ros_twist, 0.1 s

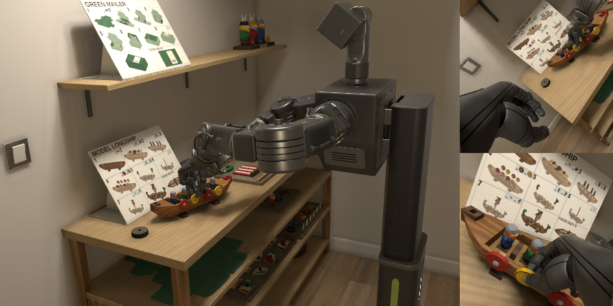R 632 8 919, 11 20 -97, 95 -31 4, 2, tips 13 33 105, 20 47 105, 6 48 105, -8 35 47, -18 35 43. L 401 330 1095, 0 0 -100, -96 26 0, 13, tips 13 -27 104, 20 -52 105, 6 -52 105, -9 -34 55, -18 -33 50. Base. Camera -270 1284 1574, 48 -82 -30, -87 -49 -4

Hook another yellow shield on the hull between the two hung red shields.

right_twist: {linear: {x: 0.004, y: 0.006, z: -0.013}, angular: {x: -0.45, y: 0.12, z: 0.00}}
right_gripper: {position: 0.000}
right_thumb: {thumb_x: 0.000, thumb_y: 0.000, thumb_z: 0.000}
right_index: {index_x: 0.000, index_y: 0.000, index_z: 0.000}
right_middle: {middle_x: 0.000, middle_y: 0.000, middle_z: 0.000}
right_ring: {ring_x: 0.000, ring_y: 0.000, ring_z: 0.000}
right_little: {little_x: 0.000, little_y: 0.000, little_z: 0.000}
left_twist: {linear: {x: 0.000, y: 0.000, z: 0.000}, angular: {x: 0.00, y: 0.00, z: 0.00}}
left_gripper: {position: 0.013}
left_thumb: {thumb_x: 0.000, thumb_y: 0.000, thumb_z: 0.000}
left_index: {index_x: 0.000, index_y: 0.000, index_z: 0.000}
left_middle: {middle_x: 0.000, middle_y: 0.000, middle_z: 0.000}
left_ring: {ring_x: 0.000, ring_y: 0.000, ring_z: 0.000}
left_little: {little_x: 0.000, little_y: 0.000, little_z: 0.000}
cmd_vel: {linear: {x: 0.000, y: 0.000}, angular: {z: 0.00}}
